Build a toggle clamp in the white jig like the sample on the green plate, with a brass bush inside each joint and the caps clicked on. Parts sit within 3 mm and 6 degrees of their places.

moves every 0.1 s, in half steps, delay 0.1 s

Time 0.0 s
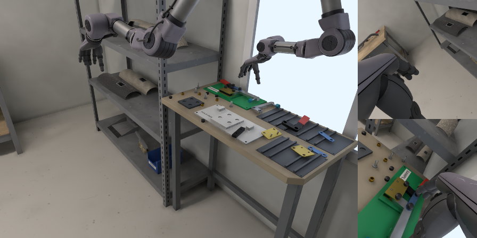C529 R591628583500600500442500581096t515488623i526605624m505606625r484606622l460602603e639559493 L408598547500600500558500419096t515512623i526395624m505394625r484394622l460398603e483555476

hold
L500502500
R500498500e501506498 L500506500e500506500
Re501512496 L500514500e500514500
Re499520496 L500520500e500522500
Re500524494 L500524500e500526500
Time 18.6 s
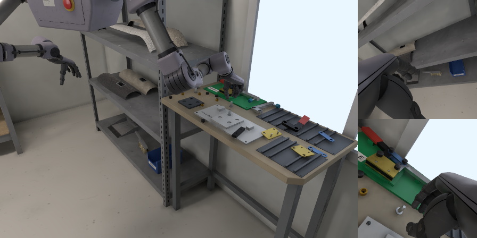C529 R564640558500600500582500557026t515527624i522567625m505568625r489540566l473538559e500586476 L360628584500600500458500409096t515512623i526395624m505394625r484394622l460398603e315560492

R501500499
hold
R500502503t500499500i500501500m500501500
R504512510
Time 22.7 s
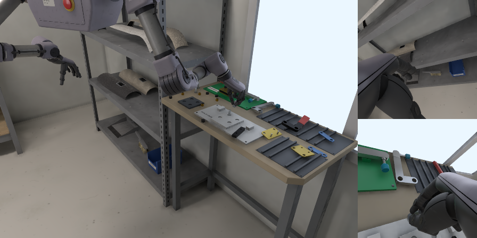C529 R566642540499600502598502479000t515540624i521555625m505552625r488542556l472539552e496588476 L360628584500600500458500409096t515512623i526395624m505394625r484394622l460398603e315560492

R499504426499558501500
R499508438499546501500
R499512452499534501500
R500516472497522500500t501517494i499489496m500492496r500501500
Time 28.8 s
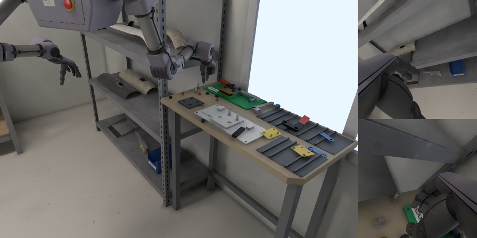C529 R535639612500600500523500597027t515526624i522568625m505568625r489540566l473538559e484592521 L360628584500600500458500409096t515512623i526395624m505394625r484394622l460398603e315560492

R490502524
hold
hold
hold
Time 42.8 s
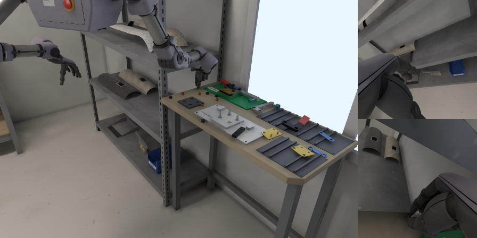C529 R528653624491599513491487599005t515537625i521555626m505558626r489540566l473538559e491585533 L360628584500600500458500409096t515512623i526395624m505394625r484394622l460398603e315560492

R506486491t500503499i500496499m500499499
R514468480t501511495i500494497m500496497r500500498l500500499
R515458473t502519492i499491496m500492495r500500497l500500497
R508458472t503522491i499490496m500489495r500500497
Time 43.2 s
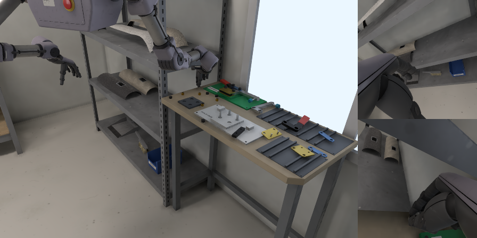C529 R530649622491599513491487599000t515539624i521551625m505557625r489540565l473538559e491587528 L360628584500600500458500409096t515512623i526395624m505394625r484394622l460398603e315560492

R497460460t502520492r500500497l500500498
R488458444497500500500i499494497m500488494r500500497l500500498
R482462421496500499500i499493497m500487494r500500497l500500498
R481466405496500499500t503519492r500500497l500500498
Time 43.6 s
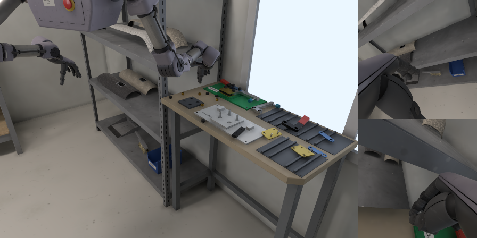C529 R529641614491599512491487599000t515541624i521550625m505558625r489540562l473538556e491590519 L360628584500600500458500409096t515512623i526395624m505394625r484394622l460398603e315560492

R478478394496500499500
R475488389496500499500m500487493r500501497l500501498
R476496390494500500500
R478500394494500500500
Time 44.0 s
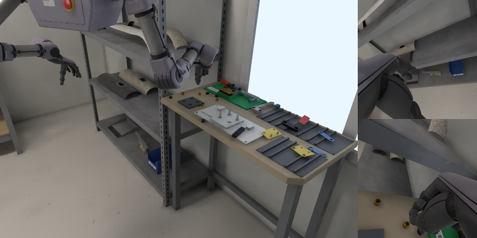C529 R524635589494599509491491599000t515541624i521550625m505557625r488541557l473539553e490593489 L360628584500600500458500409096t515512623i526395624m505394625r484394622l460398603e315560492

R481500408496500499500r500501499l500501498
R482502424
R490500453
R497500480t502516494i500494498m500488494r500501499l500501500
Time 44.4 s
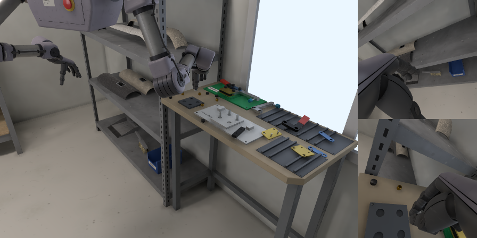C529 R520635571495600506491493599000t515541624i521550625m505557625r488542556l472540551e491588471 L360628584500600500458500409096t515512623i526395624m505394625r484394622l460398603e315560492

Rt502513495i500496498m500489495
hold
R500500500i500496499
Rt502513495i499494497m500490495 B498498501
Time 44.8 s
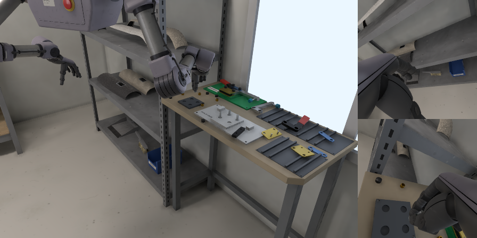C529 R520635570495600506491493599000t515541624i521550625m505557625r488543555l472540551e492588470 L360628584500600500458500409096t515512623i526395624m505394625r484394622l460398603e315560492

B494492504
B488484508
B481476512
B475468516
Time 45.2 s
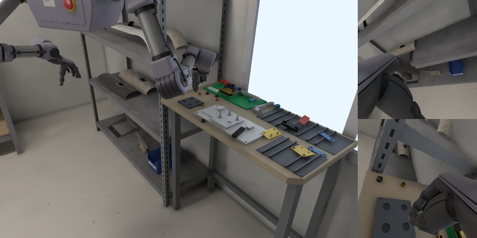C529 R521635568494600506490493599000t515540624i521550624m505557625r488543555l472540551e494588468 L360628581500600500459500409096t515512623i526395624m505394625r484394622l460398603e317560487

B470462519
B466456522
B463452524
B460447526
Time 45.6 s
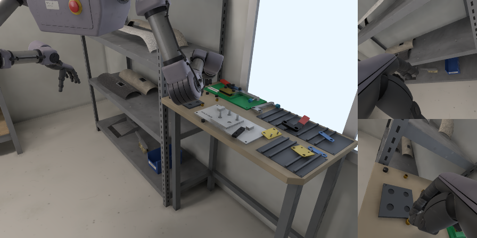C529 R527635557494600506485493599000t515540624i521550624m505557625r488543555l472540551e505588455 L366628560500600500464500407096t515512623i526395624m505394625r484394622l460398603e327560465

B459446527
B458444528
B458445528
B459447526
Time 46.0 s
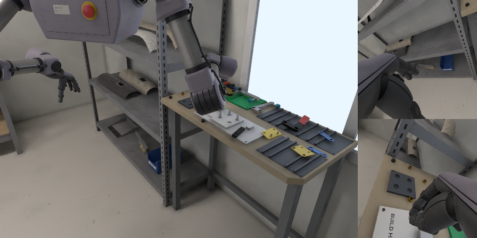C529 R538636538494600505476493597000t515540624i521550624m505557625r488543555l472540551e528588433 L378628527500600500472500404096t515512623i526395624m505394625r484394622l460398603e350560426

B460448526
B463451524
B466455523
B471463519
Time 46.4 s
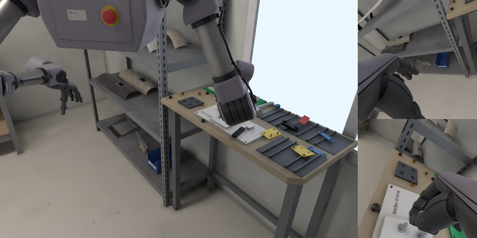C529 R549635524493600505469493595000t515540624i521550624m505557625r488543555l472540551e546588419 L390628501500600500480500402096t515512623i526395624m505394625r484394622l460398603e369560398

B476470515
B482477511
B488484508
B494493504
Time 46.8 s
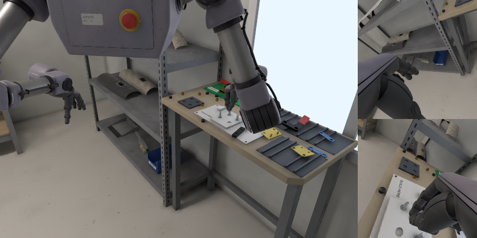C529 R556635516493600505465493593000t515540624i521550624m505557625r488543555l472540551e556588412 L397628487500600500484500401096t515512623i526395624m505394625r484394622l460398603e380560385

hold
hold
hold
Rt503512496i500494498m500489495
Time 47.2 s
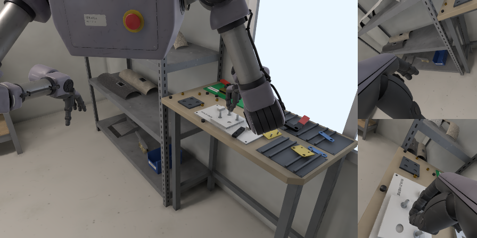C529 R556635516493600505465493593000t515540624i521550624m505557625r488543555l472540551e556588412 L398628486500600500484500401096t515512623i526395624m505394625r484394622l460398603e380560385

hold
hold
R498518497
R499536494
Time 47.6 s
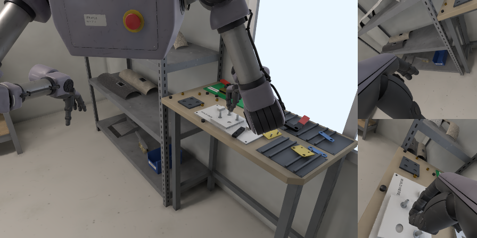C529 R556636516493600505465493593000t515540624i521549624m505557625r488543555l472540551e555588412 L398628486500600500484500401096t515512623i526395624m505394625r484394622l460398603e380560385

R496540493499500498500
R499534494
R498526497
R500520496
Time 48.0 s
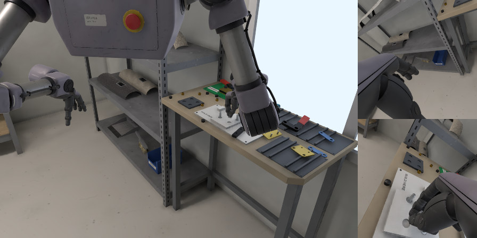C529 R555644514494600504464494593000t515540624i521549624m505557625r488543555l472540551e551590412 L398628486500600500484500401096t515512623i526395624m505394625r484394622l460398603e380560384

R499510498
hold
hold
hold
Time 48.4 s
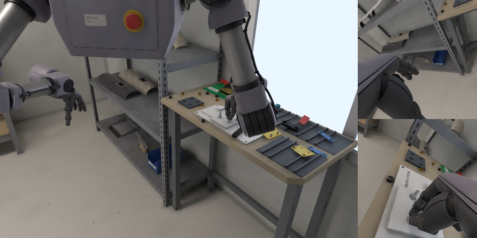C529 R555646514494600504464494593000t515540624i521549624m505557625r488543555l472540551e551590412 L398628486500600500484500401096t515512623i526395624m505394625r484394622l460398603e380560384

R498486480511500498500
R495476459522498499500
R493482444528498500500t502514495
R492494449529498502500t502516494i499493497m500489494
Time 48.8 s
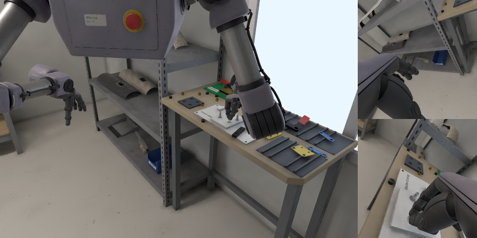C529 R554642508494598517464483591000t515540624i521549624m505557625r488543555l472540551e555585400 L398628486500600500484500401096t515512623i526395624m505394625r484394622l460398603e380560385

R492506458527498503500t503518493i499492497m500488494
R495514464522498501500t503516494i499493497m500489494
R498516473514500501500t503518493i499492497m500488494
R499512482509500499500t502513495i500495498m500490495
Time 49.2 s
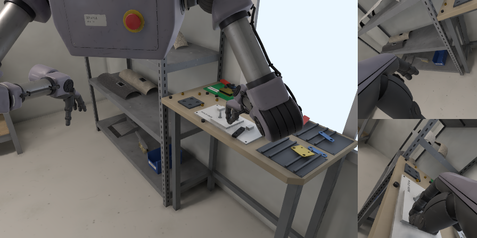C529 R553644501493595532463468587000t515540624i521549625m505556625r488543555l472540551e557578389 L398628486500600500484500401096t515512623i526395624m505394625r484394622l460398603e380560385

R499506491504500500500
hold
hold
hold
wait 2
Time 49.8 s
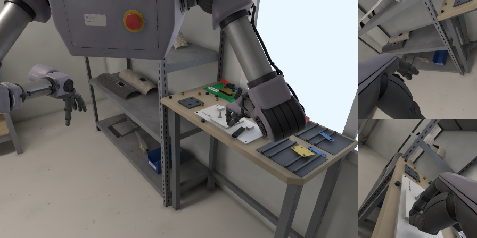C529 R553645499493594534463466587000t515540624i521549625m505556625r488543555l472540551e557577388 L398628486500600500484500401096t515512623i526395624m505394625r484394622l460398603e380560384

R498500501
R497500502
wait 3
R500502500498500501500
R500506500494500501500
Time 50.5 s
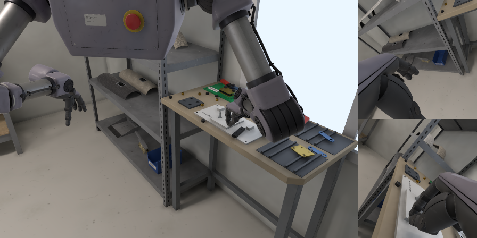C529 R553645500493594534463466587000t515540624i521549625m505556625r488543555l472540551e556578389 L398628486500600500484500401096t515512623i526395624m505394625r484394622l460398603e380560384

R503510501492498502500
R503510501490498503500
R503508501489498502500
R500508500488500503500
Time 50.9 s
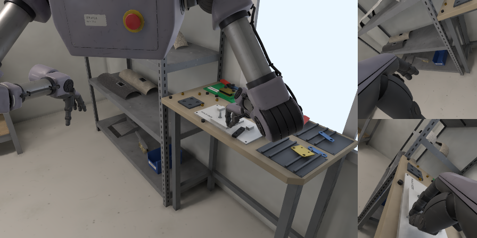C529 R553647500492595529463470588000t515540624i521549625m505556625r488543555l472540551e557579390 L398628486500600500484500401096t515512623i526395624m505394625r484394622l460398603e380560384

R498510501488500503500
R501510502489498502500
R501510502489498502500
R501510502488498503500
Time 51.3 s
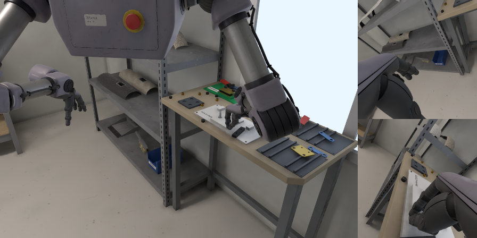C529 R553649500490597521462477590000t515540624i521549625m505556625r488543555l472540551e556581393 L398628486500600500484500401096t515512623i526395624m505394625r484394622l460398603e380560384

R501510502490498503500
R501508502492498502500
R500506500494500501500
hold
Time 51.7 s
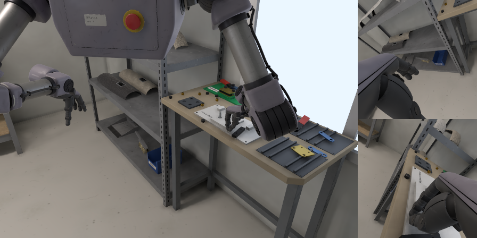C529 R553651499488598513461483591000t515540624i521549625m505556625r488543555l472540551e556582396 L398628486500600500484500401096t515512623i526395624m505394625r484394622l460398603e380560384

R500502500
hold
hold
Rt501507498i500497499m500495498
Rt500499500i500499500m500499500
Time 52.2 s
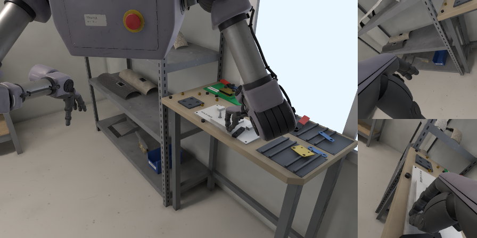C529 R553651500488598512462484591000t515540624i521549625m505556625r488543555l472540551e556583397 L398628486500600500484500401096t515512623i526395624m505394625r484394622l460398603e380560384

Ri500501500m500501500
hold
Rt501500500i500502500m500500499
Rt500499500i500502500m500501500
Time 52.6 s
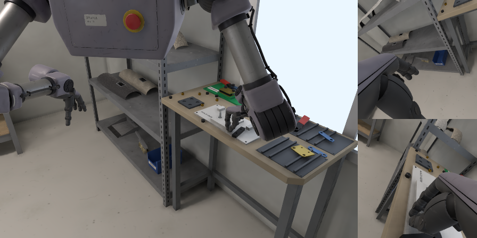C529 R553651499488599512462484591002t515538624i521550625m505559626r488543555l472540551e556583397 L398628486500600500484500401096t515512623i526395624m505394625r484394622l460398603e380560384

Rt500495499i501506500m500504499r500500501
Rt500491500i501515501m500509500r500498505l500498504
Rt500490500i501516501m500510500r500497506l501497505
Ri501510500m500506500r500498507l501498506
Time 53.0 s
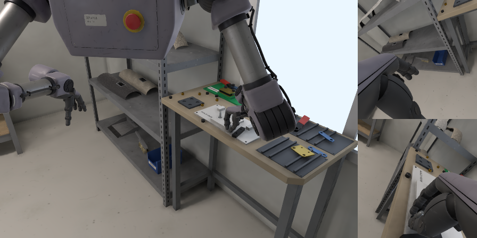C529 R553651499488599512462484591017t515531624i522561625m505565625r488541558l473539553e556583397 L398628486500600500484500401096t515512623i526395624m505394625r484394622l460398603e380560384

Rm500501500r500500505l500499504
Ri500501500m500498500r500500504l500500503
R500486500497502499500
R500462500496506498500m500499500
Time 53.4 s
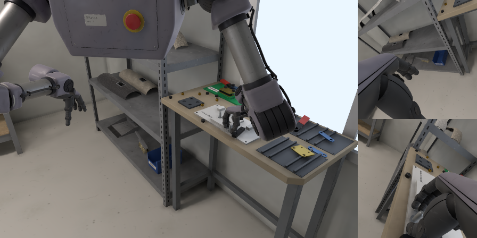C529 R553651499488599512462484591026t515526624i522567625m505568625r489540565l473537559e556582397 L398628486500600500484500401096t515512623i526395624m505394625r484394622l460398603e380560384

R500448500493516495500
R500448500487532489500
R502456496483538487500
R509468492486534487500
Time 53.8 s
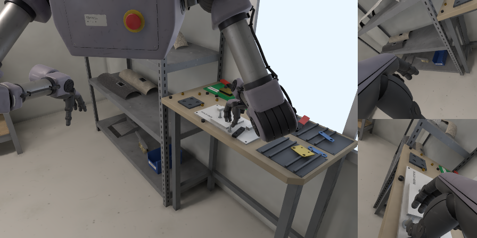C529 R553641499494600506476493597026t515526624i522567625m505567625r489540566l473538559e551583394 L398628486500600500484500401096t515512623i526395624m505394625r484394622l460398603e380560384

R514478492491524492500
R507492496495512496500
hold
hold
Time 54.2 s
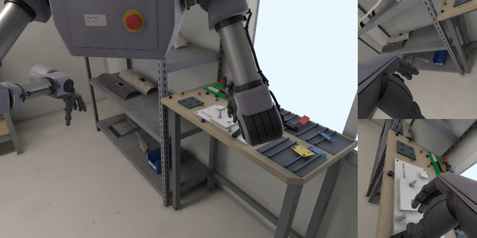C529 R555637498500600501491499600026t515526624i522567625m505567625r489540566l473538559e547585393 L398628486500600500484500401096t515512623i526395624m505394625r484394622l460398603e380560384

hold
R495520507t500499500i500501500m500501500
R488542516
R487552514498500501500
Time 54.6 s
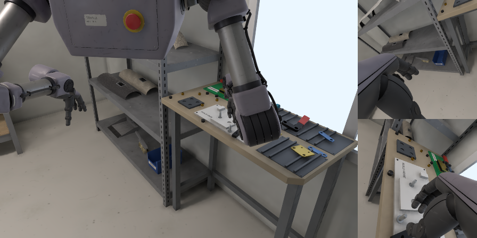C529 R555640499500600500490500600027t515526624i522568625m505568625r489540566l473538559e543587396 L398628486500600500484500401096t515512623i526395624m505394625r484394622l460398603e380560384

R492548507
R498540501
R498528501
R501514502
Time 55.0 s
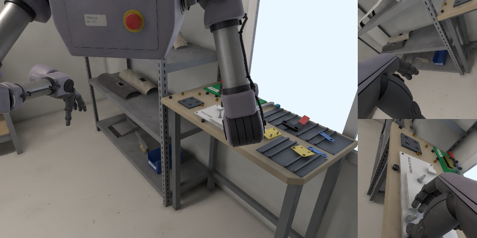C529 R553650500499600499490500600028t515525624i522568625m505568625r489540566l473538559e538590399 L398628486500600500484500401096t515512623i526395624m505394625r484394622l460398603e380560384

hold
R501502497499500498500
hold
hold
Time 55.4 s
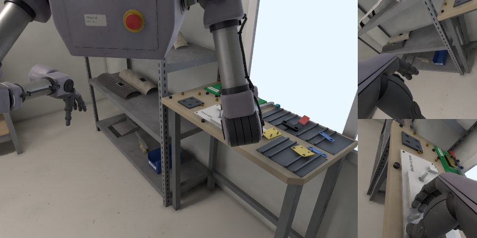C529 R553651500500600500490500600028t515525624i522568625m505568625r489540566l473538559e538590399 L398628486500600500484500401096t515512623i526395624m505394625r484394622l460398603e380560385

Rt500501500i500499500m500499500
Rt500505500i500496500m500495500
hold
Rt500504500i500495500m500495500
Rt500504500i500495500m500495500
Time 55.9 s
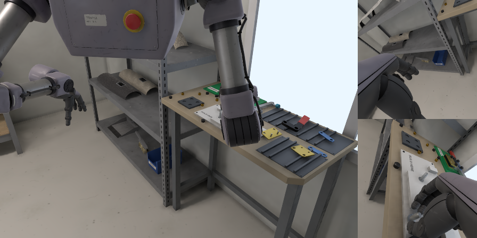C529 R553651500500600500490500600019t515530624i522565625m505563625r489540566l473538559e538590399 L398628486500600500484500401096t515512623i526395624m505394625r484394622l460398603e380560384

Ri500495500m500495500
Rt500504500i500495500m500495500
Rt500504500i500495500m500495500
Rt500504500i500495500m500495500
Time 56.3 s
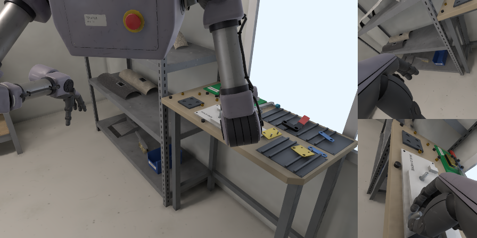C529 R553651500500600499490501600010t515534624i522559625m505557625r489540566l473538559e538590399 L398628486500600500484500401096t515512623i526395624m505394625r484394622l460398603e380560384

Rt500504500i500495500m500495500
Rt500499500i499495500m500499500
Rt501504499i500498499m500498499
Rt501512496i500495498m500494497r500500498l500500499
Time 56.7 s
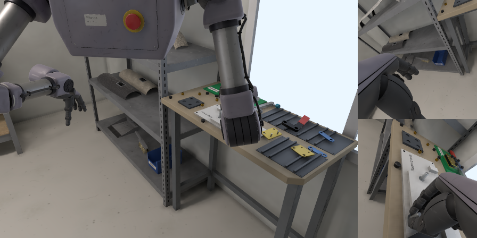C529 R553651500500600499490501600004t515535625i521554626m505554626r489540566l473538559e538590399 L398628486500600500484500401096t515512623i526395624m505394625r484394622l460398603e380560384

Rt502517494i500495497m500493496r500500497l500500497
R501496502i500494497r500500497
R501478506t501514495i499493497m500493496r500500497l500500498
R502460515t501513496r500500497l500500498
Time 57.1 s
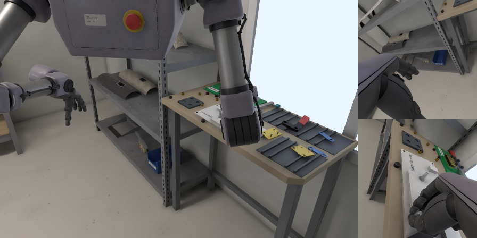C529 R553649500500600499490501600000t515538623i521554625m505553625r489540562l473538556e538590399 L398628486500600500484500401096t515512623i526395624m505394625r484394622l460398603e380560384

R504462535r500500497l500500498
R507476552498500501500
R507490556r500501497l500501498
R506500550497500499500
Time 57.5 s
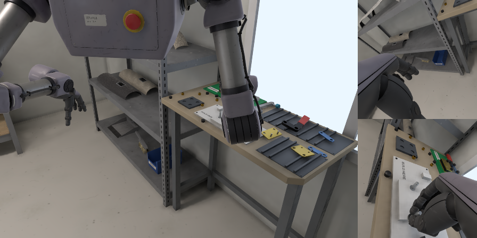C529 R555643510500600499490501600000t515538624i521554625m505553625r489540559l473538554e539592408 L398628486500600500484500401096t515512623i526395624m505394625r484394622l460398603e380560384

R503508533
R501510522r500501499l500501498
hold
hold
